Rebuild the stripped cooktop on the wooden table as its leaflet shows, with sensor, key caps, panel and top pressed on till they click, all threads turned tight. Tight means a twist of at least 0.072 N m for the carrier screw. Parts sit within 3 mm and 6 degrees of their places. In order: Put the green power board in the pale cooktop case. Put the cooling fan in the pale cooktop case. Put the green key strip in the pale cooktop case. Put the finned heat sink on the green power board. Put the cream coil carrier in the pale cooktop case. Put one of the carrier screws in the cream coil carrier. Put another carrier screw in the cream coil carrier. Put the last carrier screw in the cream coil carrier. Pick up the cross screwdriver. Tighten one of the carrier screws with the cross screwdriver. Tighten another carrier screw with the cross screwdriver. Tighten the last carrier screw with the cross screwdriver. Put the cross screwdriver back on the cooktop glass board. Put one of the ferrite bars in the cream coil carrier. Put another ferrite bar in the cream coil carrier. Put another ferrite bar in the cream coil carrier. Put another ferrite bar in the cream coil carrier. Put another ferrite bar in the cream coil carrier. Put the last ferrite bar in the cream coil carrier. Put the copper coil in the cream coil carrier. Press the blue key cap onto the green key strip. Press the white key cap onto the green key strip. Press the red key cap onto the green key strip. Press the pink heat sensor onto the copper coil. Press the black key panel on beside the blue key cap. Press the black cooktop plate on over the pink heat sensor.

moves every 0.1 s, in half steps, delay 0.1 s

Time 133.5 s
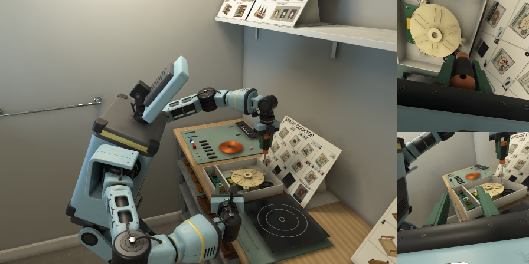C524 R520662484503501600600499497050e451649391 L573668567500600500591500541033e508618606

hold
hold
L500510500
L500518500500508500500
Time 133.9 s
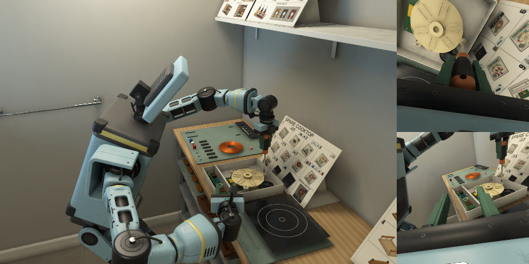C524 R520662484503501600600499497050e451649391 L573668567500600500586500551033e507617607

L502512500500548500500
L502504500500590500500
L502504500500608500500e500506502
L502504500500612500500
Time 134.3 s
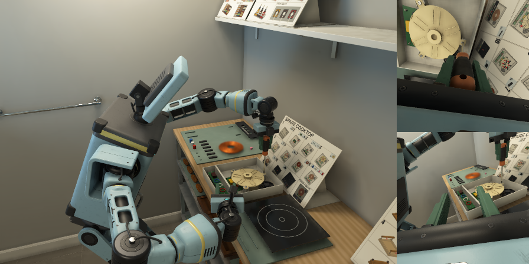C524 R520662484503501600600499497050e451649391 L573669567500600501598500519033e508620607

L504504500500612500500
L504504500500612500500e502506498
L502504498500612500500
L502504498500614500500
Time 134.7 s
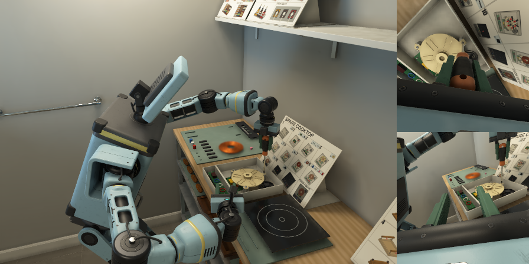C524 R520662484503501600600499497050e451649392 L574669567500600500579500438033e508621607

L502504498500612500500
L502504498500612500500e502504498
L500504498500612500500
L500504498502616500500
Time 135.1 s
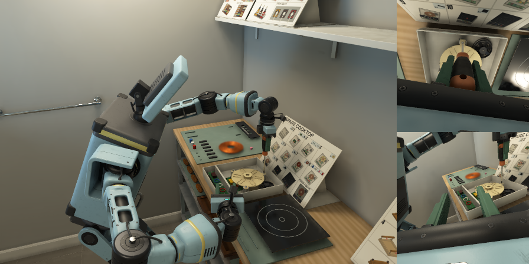C524 R520662484503501600600499497050e451649392 L574670566500600500505500400033e509622607

L500504498502618500500e500506500
L500504498500616500500
L498504500500616500500e502502502
L498504500500616500500
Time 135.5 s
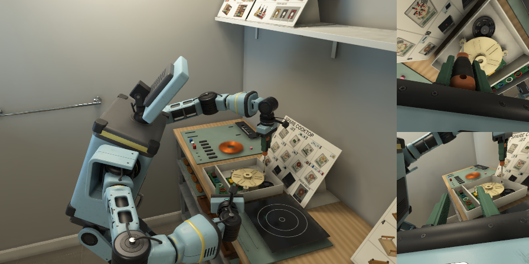C524 R520662484503501600600499497050e451649391 L574670566500600500425500433033e509624606

L498504500500616500500
L498504500502618500500e500506502
L500504500502618500500
L500502502500618500500e500500502
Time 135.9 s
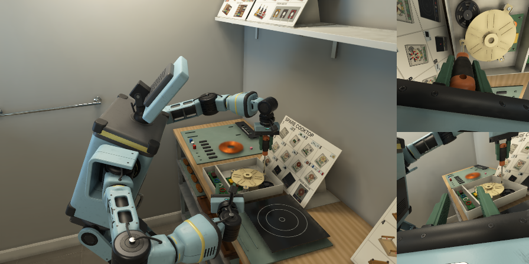C524 R520662484503501600600499497050e451649391 L573670565500600500401500517033e509624607

L500502502500616498500
L498502502500618498500
L500498502500580498500
L502490500500516500500
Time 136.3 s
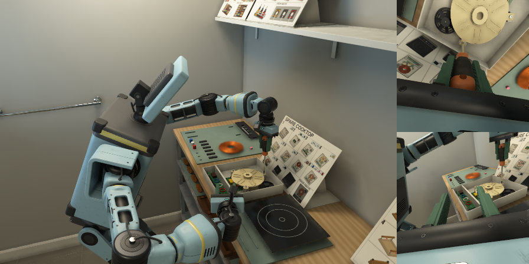C524 R520662484503501600600499497050e451649391 L573670566500600500452500588033e509625608

L502486500500456500500e498484494
L502490498500414498500
L502496498500394500500
L502500500500388500500
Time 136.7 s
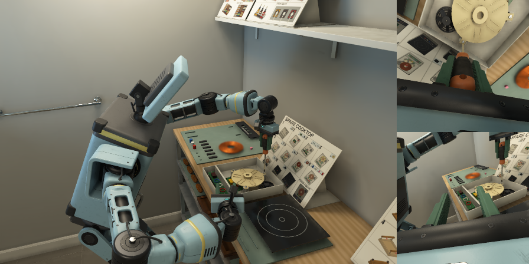C524 R520661484503501600600499497050e451649392 L573668566500600500433500574033e509623607

L502500498500386500500e500494496
L502500498500388500500
L500498500500388500500
L502498502500386500500e498492498
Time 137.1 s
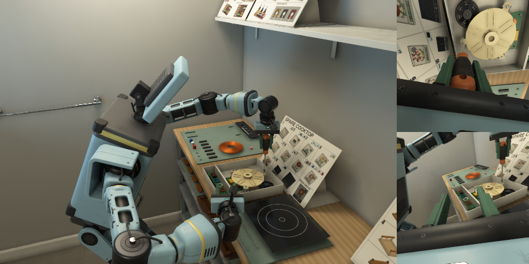C524 R520662484503501600600499497050e451649391 L573668566500600500400500499033e509623606

L502500502500388500500
L502498502500386500500
Re500502500 L500502502498386500500e498496500
L500500502498386500500
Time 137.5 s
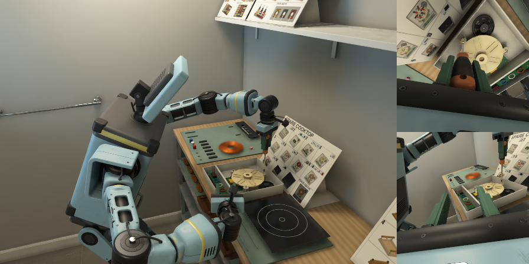C524 R520662484503501600600499497050e451649392 L574668566500600501437501423033e509622606

L500498502500388500500
L500498504500388500500e500494500
L500500502500386500500
Re500498498 L500500502500386500500e498490502
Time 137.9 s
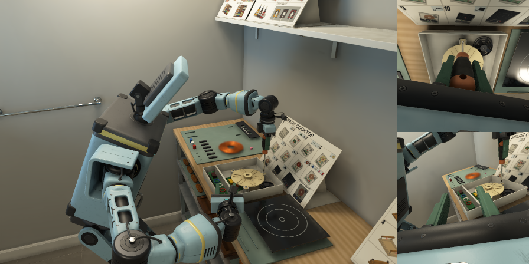C524 R520662484503501600600499497050e451649392 L574668566500600501518501402033e508621606

L498504502500386500500
L498498502500386500500
L498496500498388500500e496490504
L498500500500388500500
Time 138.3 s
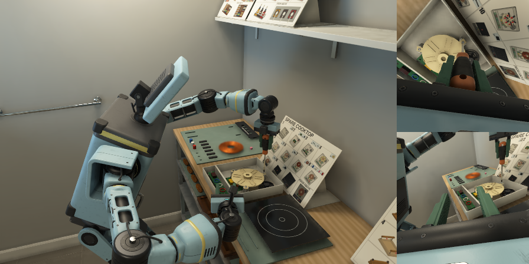C524 R520662484503501600600499497050e451649391 L574668567500600501587501451033e508620606

L498498500500388500500
L496500500500386500500e498490502
L498500500500412500500
L498500498500458500500
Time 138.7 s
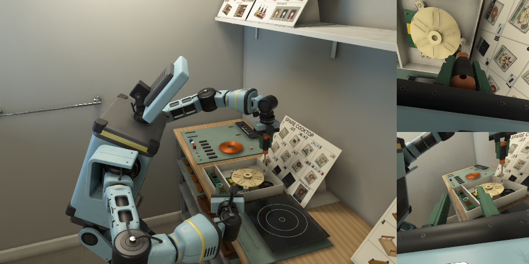C524 R520662484503501600600499497050e451648391 L573668567500600500594500534033e507618607

hold
hold
hold
L500508502
L502514502500508500500
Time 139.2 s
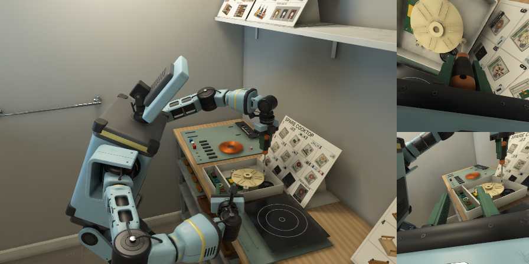C524 R520662484503501600600499497050e451648391 L573668567500600500586500551033e507618607

L502512500500546500500
L502504500500588498500
L502502500500608498500e500502504
L504502500500612500500
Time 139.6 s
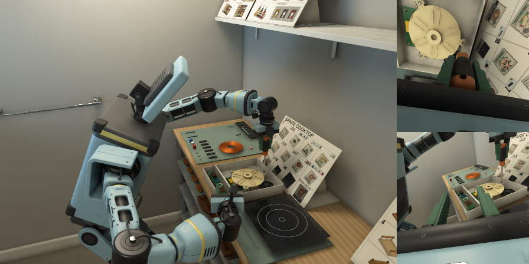C524 R520662484503501600600499497050e451648391 L573670567500600501598500518033e508620607

L504502500500612500500
L502502498500612500500
L502502498500612500500e504506498
L502502498500612500500
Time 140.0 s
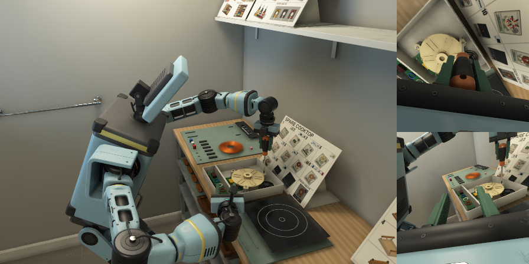C524 R520662484503501600600499497050e451648392 L574670567500600500578500438033e508621607

L502502498500612500500
L502502498500612500500e500502500
L500502498500612500500
L500502498500614500500
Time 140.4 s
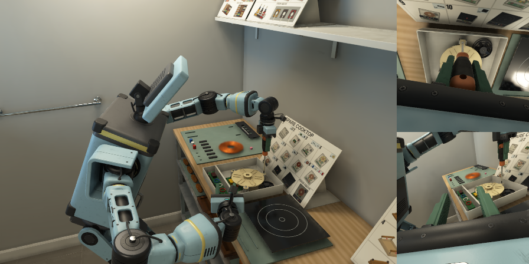C524 R520662484503501600600499497050e451648391 L574670566500600500504500400033e509622606

L500502498500616500500e502504498
L500502500500616500500
L498502500500618498500
L498502500500618498500e502500504
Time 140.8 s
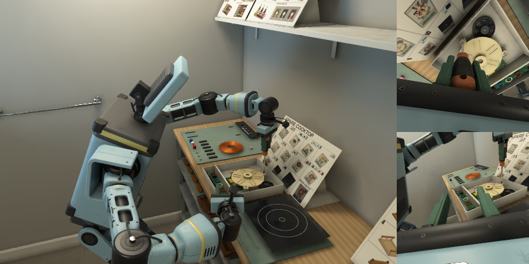C524 R520662484503501600600499497050e451648391 L574670566500600500425500433033e509623606

L498502500502618500500
L498502500502616500500
L498502502502618498500
L498502502500618498500e502500506
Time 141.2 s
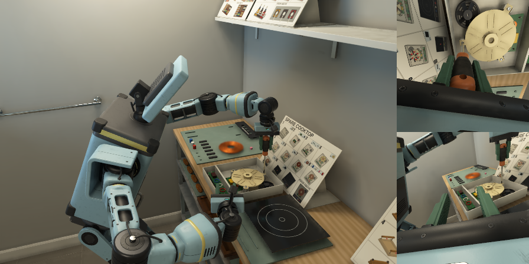C524 R520662484503501600600499497050e451648392 L573670565500600500401500516033e509624607

L500502502500616500500
L500502502502616500500
L500496502502582498500
L502488502500518498500
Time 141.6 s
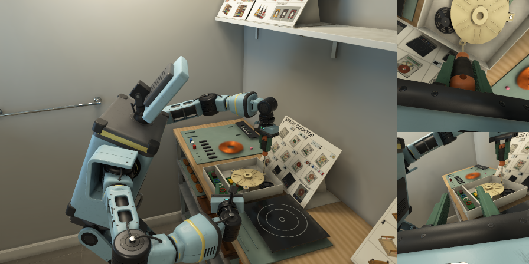C524 R520662484503501600600499497050e451648391 L573670566499600500451499587033e509625608

L502484502500456498500e498486498
L502490498500414500500e496488496
L502498496500392500500e496492496
L502500498500388500500
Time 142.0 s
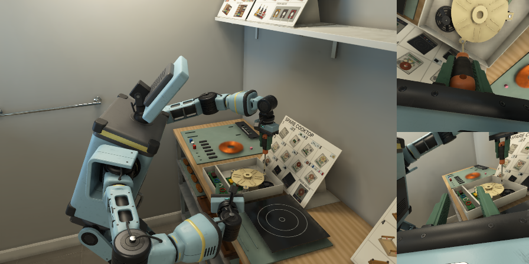C524 R520662484503501600600499497050e451649391 L573668566500600500433500575033e509624607

L502496498500388500500
L500502500500386500500
L502500500500386500500e498494498
L502498502498386500500
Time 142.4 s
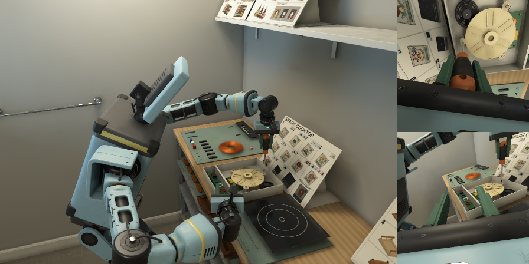C524 R520662484503501600600499497050e451649391 L573668566500600501400500498033e509624606

L502498502498386500500
L502502502500386500500e500494498
L502500502500388500500
L500498502500386500500
